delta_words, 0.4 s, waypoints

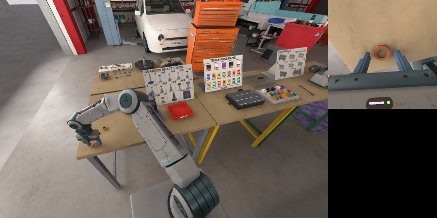R -435 702 411, -1 100 0, 100 1 5, 58. Camera 723, 0 69 72, 100 0 0

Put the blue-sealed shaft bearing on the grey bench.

R right 101 up 79 away 63 cw 8
